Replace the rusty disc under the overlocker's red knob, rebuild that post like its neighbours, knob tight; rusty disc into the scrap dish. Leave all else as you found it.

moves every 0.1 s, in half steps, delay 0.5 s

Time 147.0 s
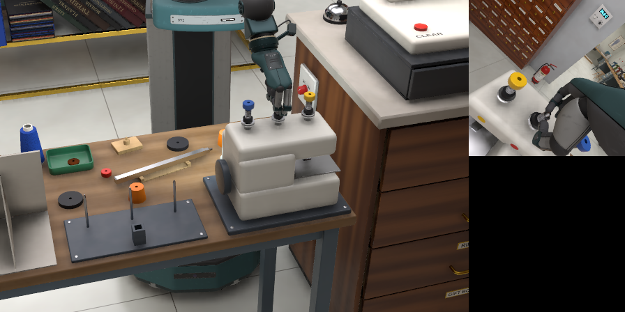C534 R530709614500600500532500405009t518530607i518564608m507544570e492615714

hold
hold
hold
Rt500500501i500501502
Rt501493509i498509511
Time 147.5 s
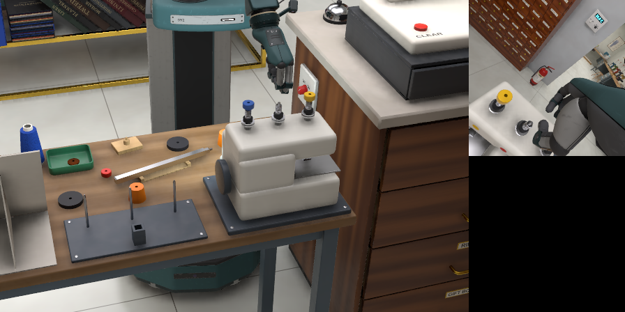C534 R530695614500600500532500405009t518530607i518564608m506544574e491611718

Rt501479517i497524517
Rt499465515i498533513
Rt500467508i500527505
Rt498478501i501517499
Rt498490498i501508498
hold
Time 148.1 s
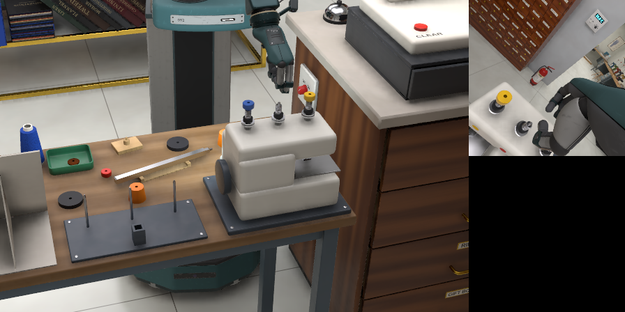C534 R530696614500600500532500405015t518526612i516570616m506544574e491611718

Ri500502499
hold
hold
R475482504500504500500t499506502i499496501
R450470507500508500500t500517501i500488500
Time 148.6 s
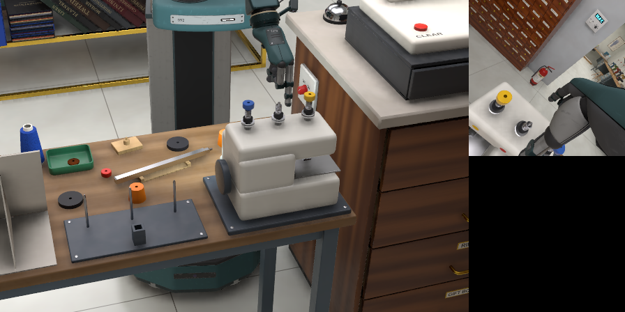C534 R530696614500600500532500405070t516489623i516604624m506544574e491611718

R427484512500512500500
R411512514500514500500t500511500i500493499
R405532514500514500500t500510499i500491499
R406544515501516502500t500513500i500488500
R408548514501516502500t500513500i500488500
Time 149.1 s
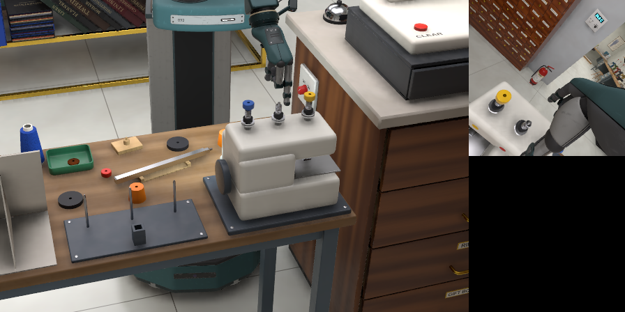C534 R527693615500600500530500405066t515491624i515599626m506544574e488609721

R412552513500516500500t500502500i500499500
R412556513500516500500t500504500i500496500m500500498
R411556514501516502500t500502500i500495500m501500500
R412556513501516502500i500495500
R412556513498516501500t500499500i500499500m500500501
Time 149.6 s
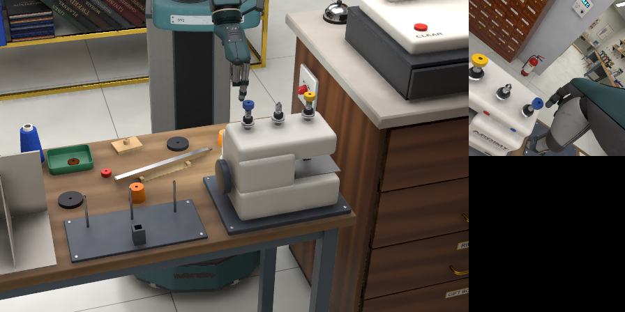C534 R504699619500600500517500401034t515513624i515581625m506544574e481606724

R412556513498516501500t500504499i500496499m500500499
R412554513500516500500t500502500i500499500m499500500
R412556513501516502500t500503500i500496500
R412556516500516500500t500499500i500501500m500500501
R412556516500518500500t500503500i500496500m500500499
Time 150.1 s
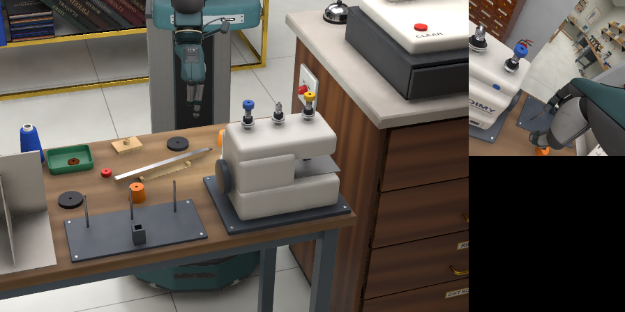C534 R480715623500600500502500400026t515518624i515574625m507544574e474608720

R412554513500516500500t499500500i500501500m500500501
R412556513498516501500
R412556516498516501500t500499500m500500501
R414556515500516500500
R418556514500516500500
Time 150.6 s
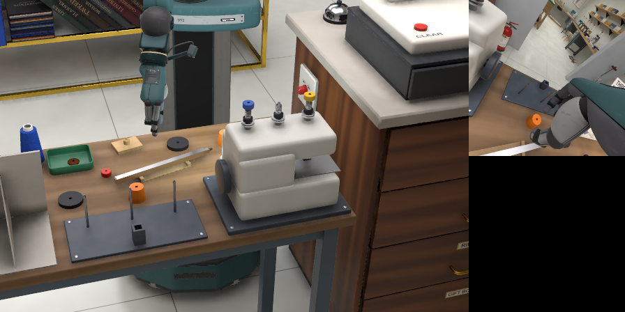C534 R457730626500600500486500401023t515520624i515572625m506544574e465614714

R436550511500512500500
R457540510500508500500
R479522506
hold
hold
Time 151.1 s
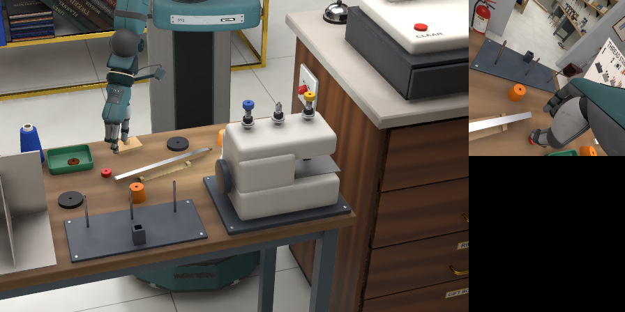C534 R434746630500600500470500405023t515520624i516573625m506543574e453623707

hold
hold
R505522496500498500500
R511542494
R509550496500498500500
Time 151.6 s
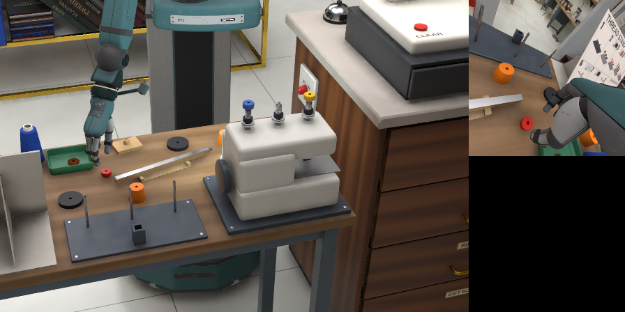C534 R427753632500600500465500406023t515520624i516573625m506543574e450627705

R504544499
R503528500
R502514499
hold
hold
Rt500505500i500495500
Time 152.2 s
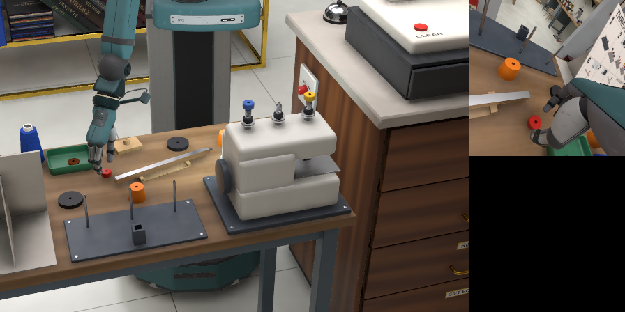C534 R428762631500600501466501406023t515520624i516573625m506543574e449634700

Rt500501500i500499500
Rt500505499i500495499m500500499
Rt500504500i500496500m500501500
Rm500500501
Rm500500501
Rt500503500i500496500
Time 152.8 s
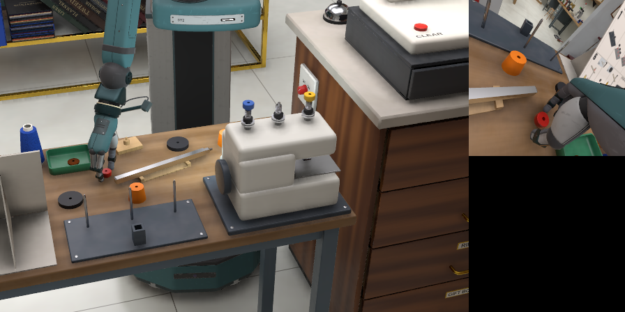C534 R428765631500600500467500406020t515522624i516571625m506543574e449635699

Rt500503500i500496500
Rt500503500
Rt500501500m500500499
Rt500505499i500494498m500500498
Rt500509498i501491497m500500497
Ri501491497m500500497
Rt501511497i501491497m500500497
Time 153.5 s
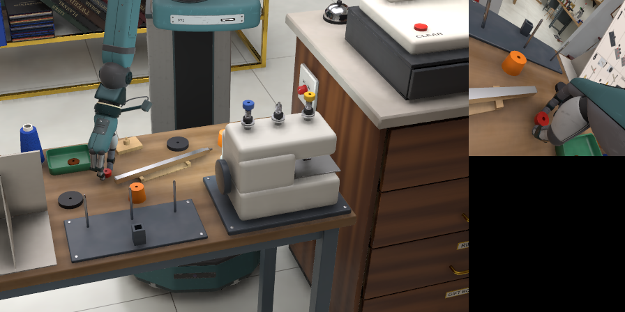C534 R428765631500600500467500406012t515528624i516565626m506544575e449635699

Ri501491498m500500497
Rm500500497
Rm500500497
R500498500
R500488500m500500497
R500478500
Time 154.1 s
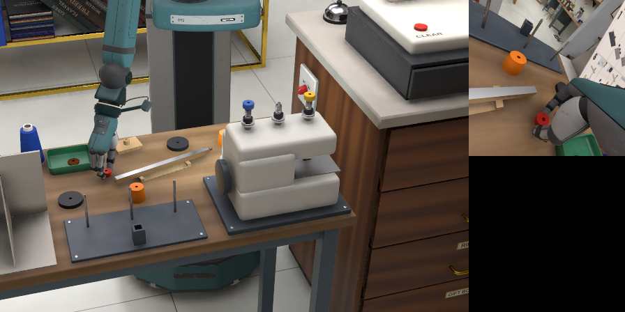C534 R428765631500600500467500406010t515528624i515563625m506544571e449635699

R500472500m500500497
R503466500
R520450497500496500500
R542434493500490500500m500501498
R566430491500486500500
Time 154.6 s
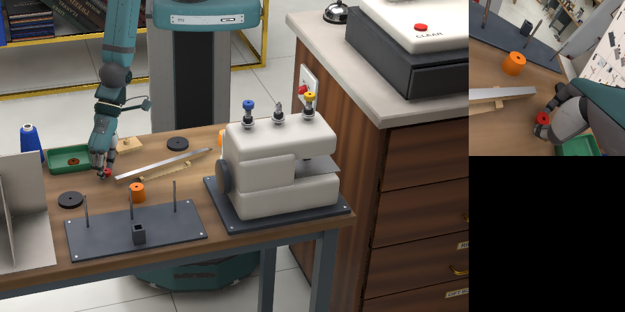C534 R428763631500600500467500406010t515529624i515564625m506544566e449633700

R582434489500484500500
R589436486502482499500
R591438484502482499500
R591438484500482500500
R592438486500482500500
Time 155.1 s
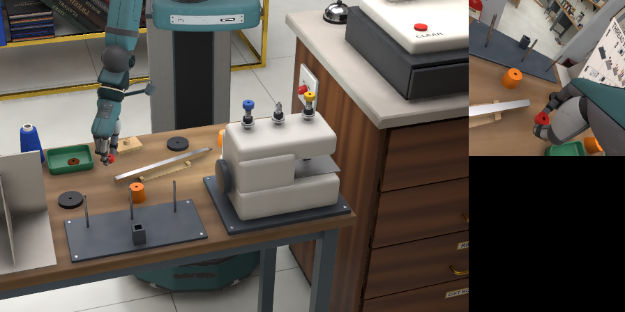C534 R433751630500600500470500405010t515529624i515564625m506544564e453625705

R592438486502482499500
R592438486502484499500
R592436486499484498500
R593438488500482500500
R593438488500482500500
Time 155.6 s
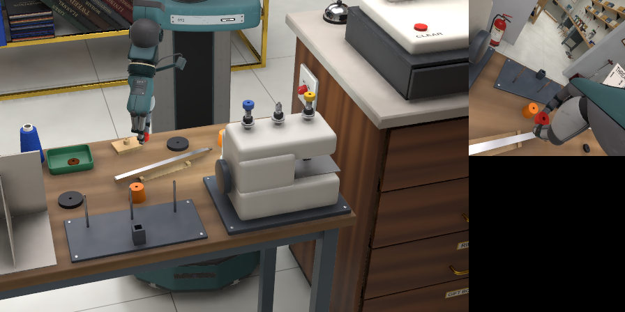C534 R458732626499600500488500401010t515529624i515564625m506545563e467613714

R594438485500484500500
R594438485502484499500
R593440488500484500500
R595440486499484498500
R596444485499484498500
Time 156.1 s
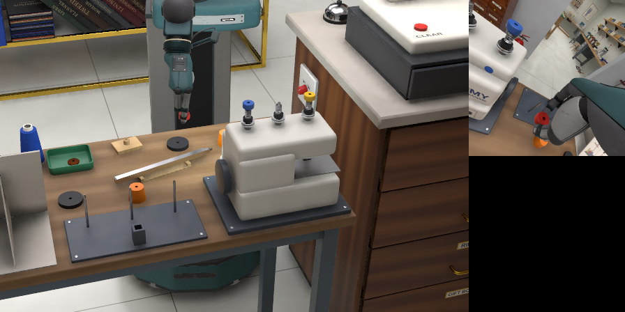C534 R483715622499600500505500400010t515529624i515564625m506545563e476607721

R602454486500484500500
R602468486500484500500
R590502487500486500500
R573534490500488500500t500509498i502489497
R544536495
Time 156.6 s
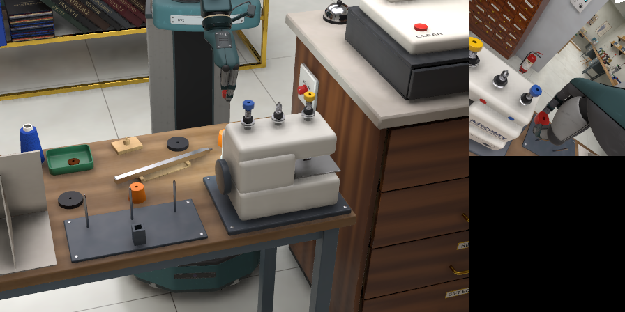C534 R508698618500600500520500402010t515529624i515564625m506545563e483606723

R516522501
R502510503
hold
hold
hold
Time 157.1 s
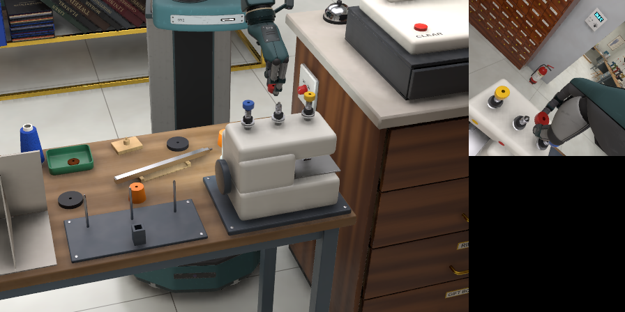C534 R530697615499600501533501406011t515529624i515564625m506545563e491612718

hold
R500502500
R500504497
R500504497
R500504500
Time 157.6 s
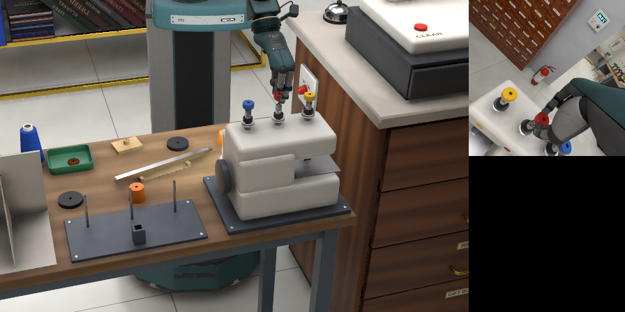C534 R531699615500600500533500406011t515529624i516564625m506545563e491612718

R500504500
R500504500
R500506500
hold
R498502501
hold
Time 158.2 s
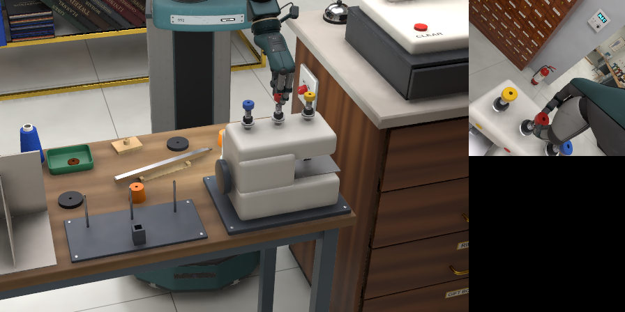C534 R531700615500600500533500406011t515529624i516564625m506545563e492613717

R500500500
Rt502510497i501491497
R500500503t502508498i501493498
R496500511t500503499i500498499
R493498520t500498500i500501500
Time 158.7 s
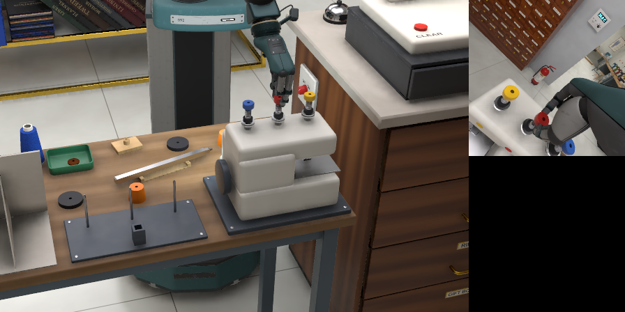C534 R531701615500600500533500406011t515528624i516564625m506545563e492613717

R486498518500502500500t499495501i500501500
R478500511t500494501i501498500
R471502504500504500500i501494499
R469502498502506499500t500498500
R488500471i501492498
R513500448i500497499m500500501
R526504465501496502500i499501500m500499505
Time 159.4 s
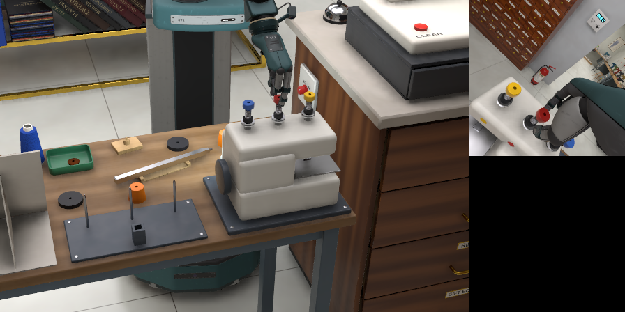C534 R529701617500600499532499405019t514526624i515575627m506545563e490611719

R530500497500494500500m500499506
R531496512497494500500t501500500m500500506
R536498511499494498500m500500506
R540500507500494500500t508504500m500499503
R536500508500494500500t510509500m500500502
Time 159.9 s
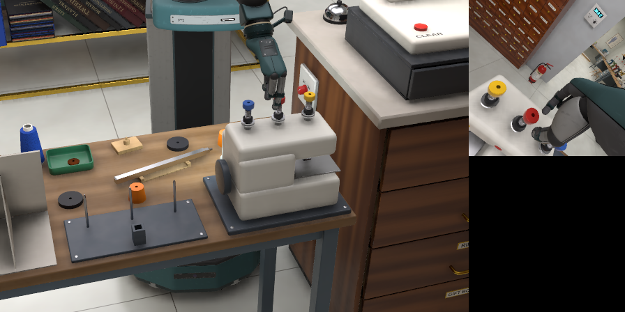C534 R529702610500600501531501405017t514524624i516567625m506544564e491615714

R510500530t507511499
R481500552t501505499m500500501
R471496534499504498500t498500500m500500502
R471498502500506500500
R470502487501506502500
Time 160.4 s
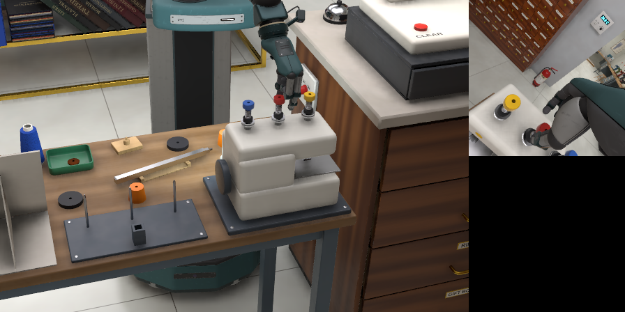C534 R537701613499600500536500407020t515522625i515569625m507543571e494615715

R462502489501506502500
R454502495500508500500
R458504494502508499500i500491499
R488502471i500491499
R515500446i500497500
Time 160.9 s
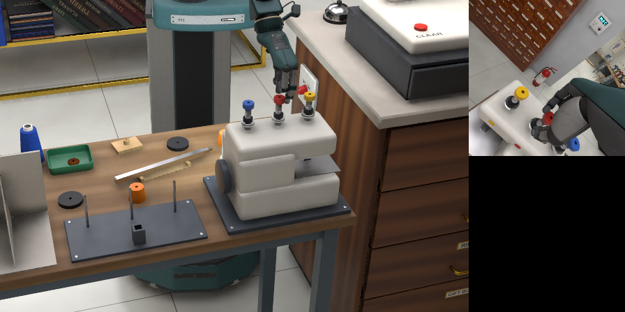C534 R532701618500600500534500406018t516525624i516573626m507543573e491611720

R525502464500496500500i500501500m500500501
R530500497498494501500
R532496513498494501500
R536498511500494500500
R542500506500494500500t507504500
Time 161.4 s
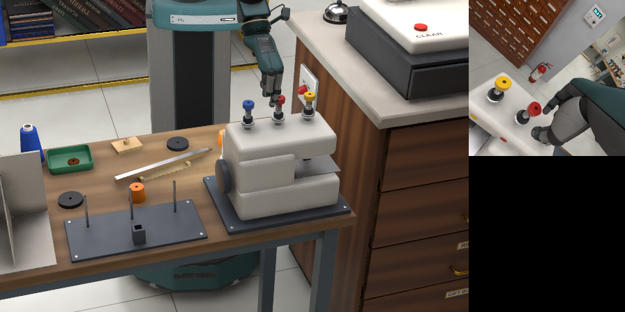C534 R527701611500600500529500404016t515525624i515567625m507543573e490614715

R539500508499494498500t509509499
R511500532t507511499
R480500550500500500500t502504499
R468496534500504500500t498500500
R468500501500506500500
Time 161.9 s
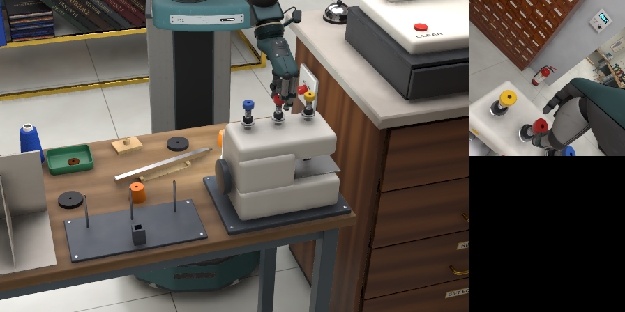C534 R535701613499600500535500406025t512516625i515569625m507543574e494615715

R470502487501506502500
R463502490503506500500t499499500
R454502495502508499500i499495499
R458502494500508500500i500491499
R488502471i500491499
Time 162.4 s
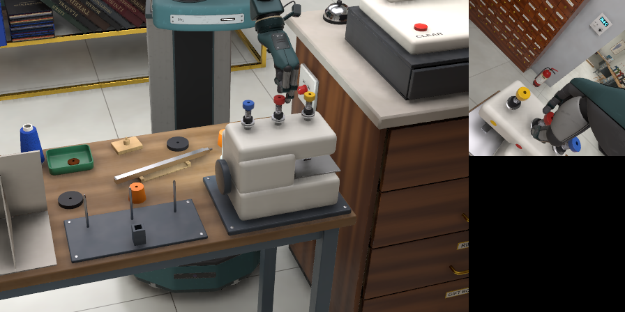C534 R533701619500600499535499406017t516525624i516570626m507544574e492611720

R515500446501500502500i500498500
R528502464501496502500
R530500497500494500500i500502500
R530496513499494498500i500501500
R536500511499494498500t505501500
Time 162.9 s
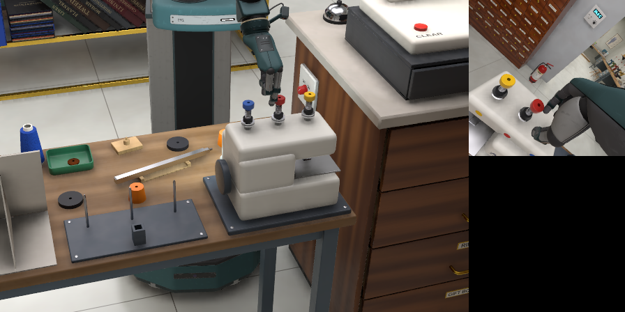C534 R525701615500600500529499404016t515525624i515568625m507543574e489612718

R540500507499494498500t507504500
R539500508500494500500t509509500
R513500530t506511499
R480500550t501504500
R468496534499504498500t499500500
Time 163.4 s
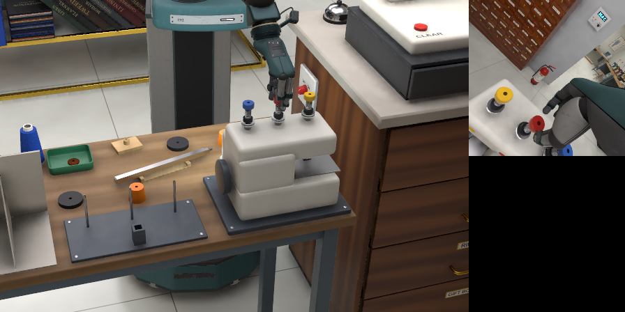C534 R533701612500600500534500406024t509517624i515569625m507544574e493615715

R468498501500506500500t498498500
R470502487500506500500
R462502489500506500500t499499500
R454502495503508500500
R458504494503508500500i499491499
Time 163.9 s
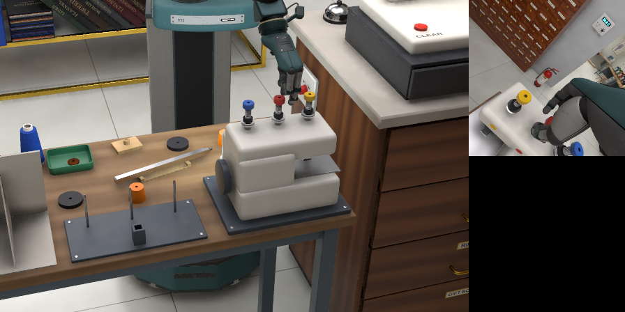C534 R535701619500600500536500407015t517526624i515569625m507544574e493612719

R488502471i500491499
R516500448500500500500i500497500
R528502464500496500500i500501500
R529500496500494500500
R530496513497494500500i500501500
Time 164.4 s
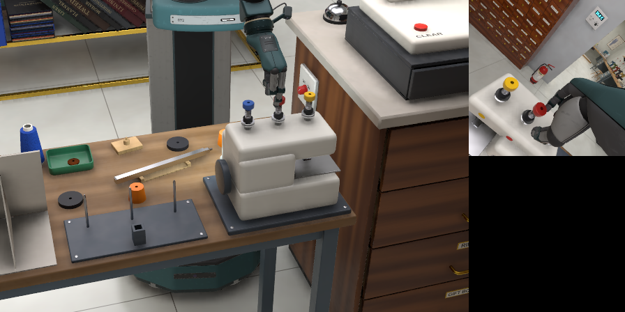C534 R525701617500600500530500405018t516524624i515571625m507544574e489610719

R536498511499494498500
R542500506500494500500t507504500
R539500508500494500500t508509500
R511500532t506511499
R480500550t501504499
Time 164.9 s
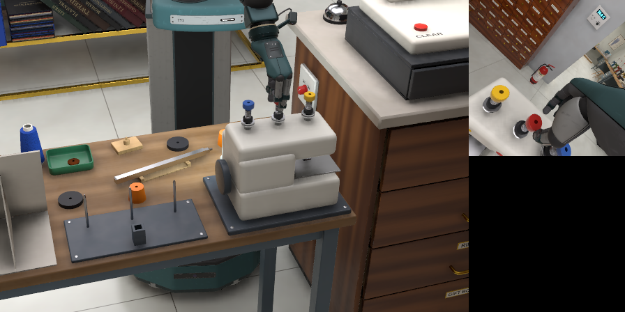C534 R531702612500600500533500406021t510521624i515569625m507544574e492615714

R467496532499504498500t499500500
R468498501500506500500t498498500
R470502487501506502500
R463502490501506502500
R455502496502508499500
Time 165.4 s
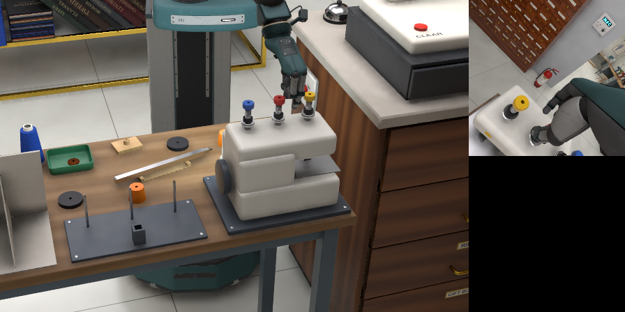C534 R537702617500600500537500407016t517526624i515569625m507544574e494614716

R458502494502508499500i500491499
R487502470i500491499
R515500446i500497499
R528502464501496502500i500501500
R529500498498494501500
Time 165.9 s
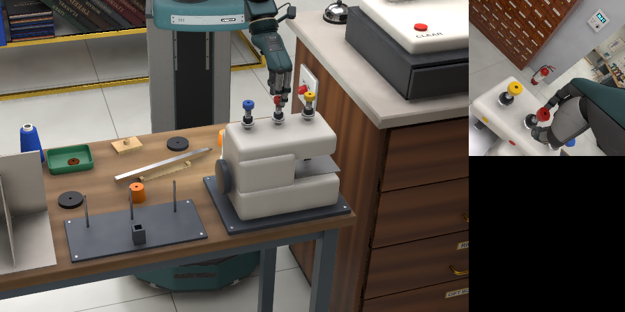C534 R529701617500600500532500405021t516524624i515577626m507544574e491611719

R525498514497494500500
R521500514
R509500516t506503500
R499500518t507506500
R494500515t506506500
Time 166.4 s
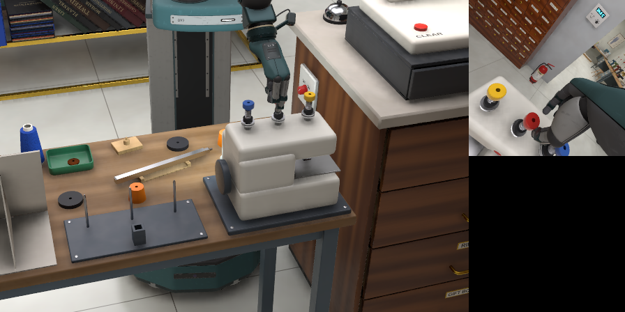C534 R529702610500600501531501405018t513523624i515568625m507544574e491615714

Rt502502500
Rt499500500
Rt498499500
Rt498499500
R497498510
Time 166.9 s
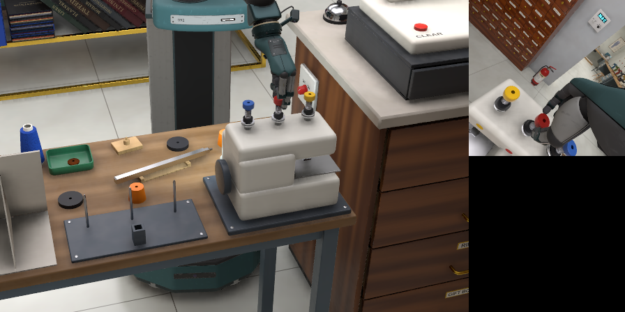C534 R532702615500600500533500406016t517525624i515569625m507544574e492613717

R493498518
R485498514
R479500508501502502500
R471502504502506499500i501493499
R468502497502506499500i501491499
R488500471i501490499
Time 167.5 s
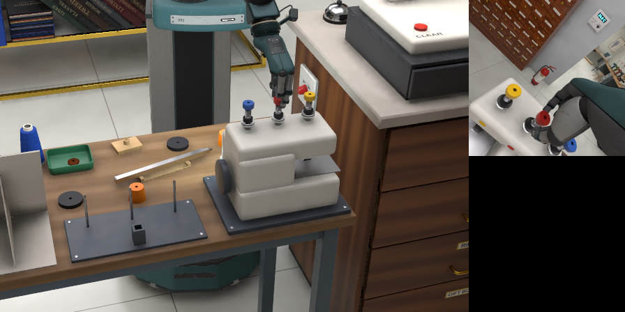C534 R531701617500600499533499406018t515525624i515573626m507544574e491611718

R513500448i500496500
R528502464500498500500i500501500
R530500497500494500500
R531496512497494500500
R536498511499494498500
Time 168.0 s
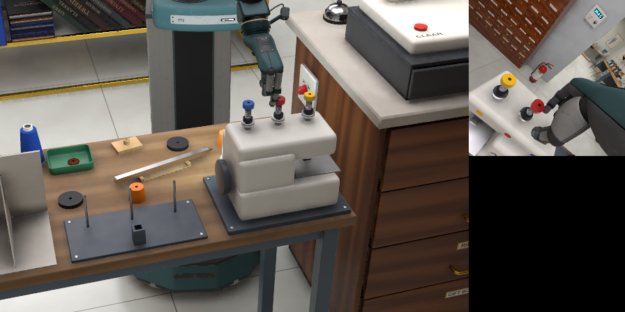C534 R525701616500600500530500405017t515525624i516569625m507544574e489610719

R540500507500494500500t508504500
R538500507500494500500t510509499
R510500530t507511499i499501500
R481500552t501504499
R471496534499504498500t498500500
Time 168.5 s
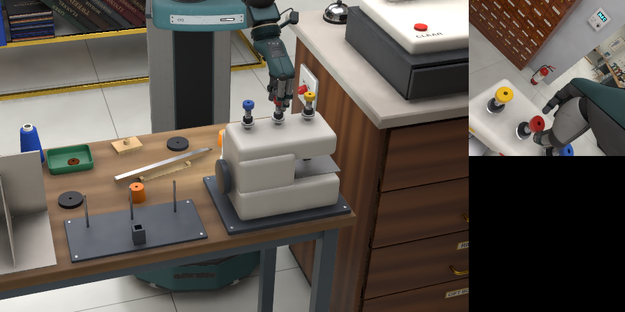C534 R533702612500600500534500406024t508517625i516569625m507544574e493615715

R471500502500506500500
R470504487501506502500
R462502489501506502500
R454502495500508500500i499496500
R458502494502508499500t499499500i500491499
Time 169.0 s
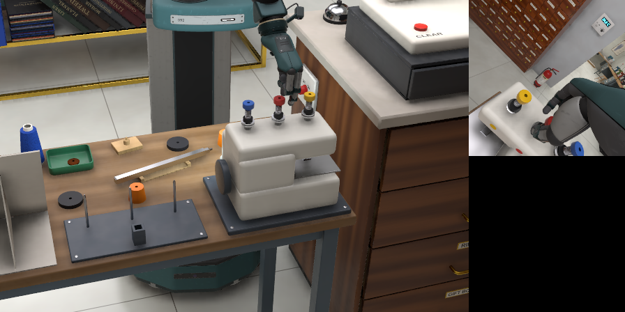C534 R534701620500600499535499406015t517526624i515569625m507544574e492611720

R488500471i501491499
R515500446501500502500i500497499
R526502465501496502500i500501500
R530500497500494500500
R531498512497494500500
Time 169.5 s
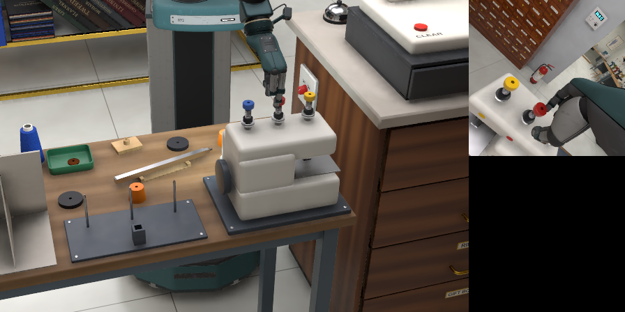C534 R525702617500600500530500405017t516525624i515571626m507543574e489610719

R536500511499494498500t505501500
R540500507500494500500t508504500
R539500508500494500500t509509500
R513500530t506511499
R480500550t501504500
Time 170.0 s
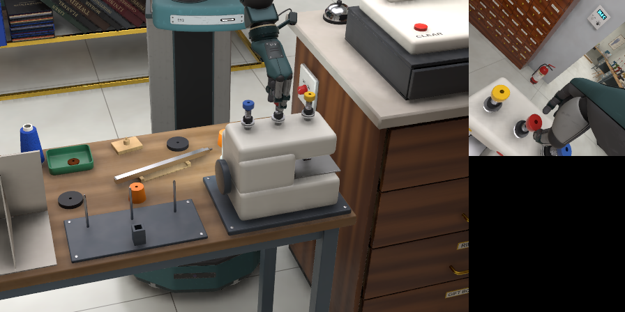C534 R531702611500600500533500406021t509521624i515569625m507544574e492615714

R467496532499504498500t499500500
R468498501500506500500t498498500
R470502487500506500500
R463502490500506500500
R455502496503506500500
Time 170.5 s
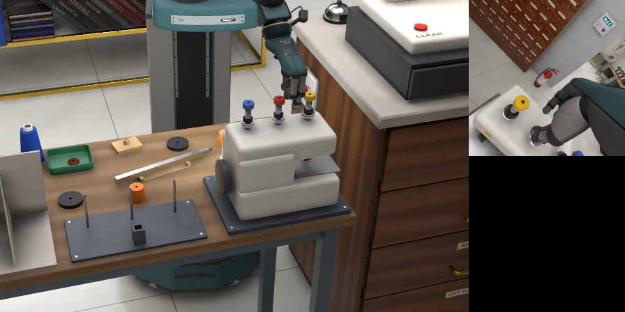C534 R536702618500600500537500407015t518526624i515569625m507544574e493612718

R461502494503506500500t499500500i499491499
R487502470500504500500i500490499
R513500448i500497500
R526502465500498500500i501500500
R532500496500494500500i500502500
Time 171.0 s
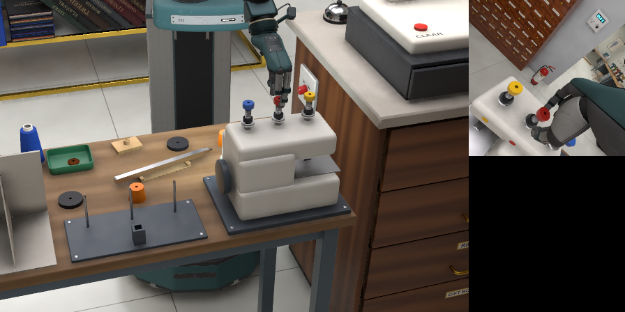C534 R529702617500600499532499405021t516524624i515577626m507544574e491611719

R531496512498494501500
R536498511500494500500t505501500
R540500507500494500500t508504500
R539500508499494498500t509509500
R513500530t506511499
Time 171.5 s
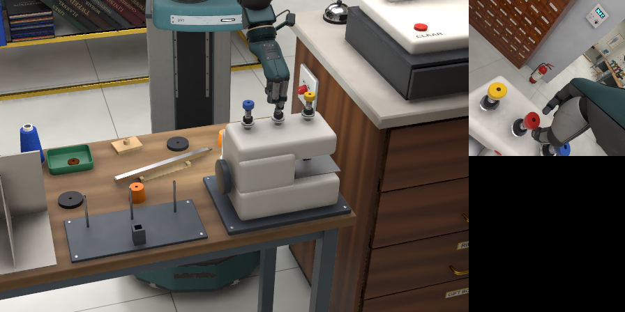C534 R530702611500600500532500405018t511523624i515568625m507543574e492615714

R480500550500500500500t501504500
R468496534500504500500t498500500
R470500503500506500500
R476502485
R476502485501504502500t499499500
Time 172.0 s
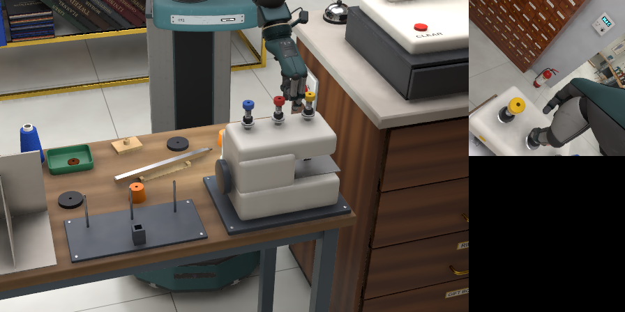C534 R538702615500600500537500407016t517525624i515569625m507544574e494614716

R485500484i499497500
R498500481i500494500
R504500489
R502500496500500500500i500498500
Ri500501500
